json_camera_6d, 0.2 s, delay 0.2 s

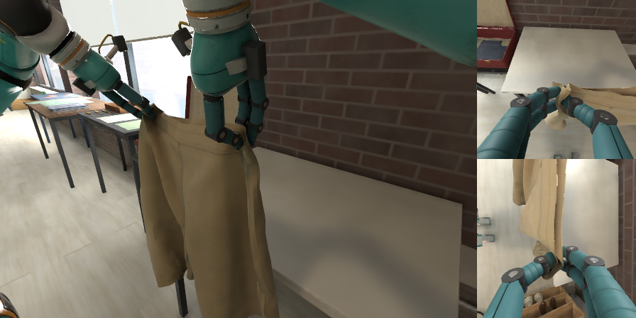R 3 -33 326, 13 65 75, 62 -64 45, 0, tips 0 -9 146, 12 4 148, -12 5 148. L -198 -101 501, 48 47 74, 73 27 -63, 0, tips 0 13 145, 12 -1 147, -12 -3 146. Base. Camera 552, 0 -92 -38
{"right": {"position": [0.003, -0.033, 0.326], "rotation": [-0.773, -0.403, 0.491, 0.621, -0.643, 0.449], "gripper": 0.000, "thumb": [0.000, -0.009, 0.146], "index": [0.012, 0.004, 0.148], "middle": [-0.012, 0.005, 0.148]}, "left": {"position": [-0.198, -0.101, 0.501], "rotation": [0.494, -0.844, 0.210, 0.726, 0.267, -0.634], "gripper": 0.000, "thumb": [0.000, 0.013, 0.145], "index": [0.012, -0.001, 0.147], "middle": [-0.012, -0.003, 0.146]}, "base": [0.000, 0.000, 0.000]}

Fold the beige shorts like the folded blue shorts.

{"right": {"position": [0.004, 0.020, 0.347], "rotation": [-0.755, -0.401, 0.518, 0.649, -0.565, 0.509], "gripper": 0.000, "thumb": [0.000, 0.015, 0.133], "index": [0.012, -0.015, 0.137], "middle": [-0.012, -0.015, 0.137]}, "left": {"position": [-0.198, -0.050, 0.523], "rotation": [0.531, -0.802, 0.273, 0.726, 0.264, -0.636], "gripper": 0.000, "thumb": [0.000, -0.008, 0.134], "index": [0.012, 0.016, 0.137], "middle": [-0.012, 0.012, 0.137]}, "base": [0.000, 0.000, 0.000]}
